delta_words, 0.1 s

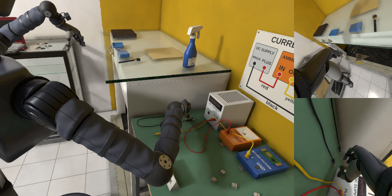R 241 557 745, 75 63 20, -25 0 97, 11, tips 17 28 106, 18 65 108, 6 44 74, -10 40 66, -21 39 60. L -405 260 991, 0 100 0, -47 0 -88, 96, tips 15 12 123, 21 -106 124, 4 -106 125, -13 -107 122, -28 -104 102. Camera 599, 1 52 86, 100 -2 0

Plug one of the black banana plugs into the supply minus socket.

R right 2 down 3t500500500i500500500m500500499r500500500l500500500 L right 0
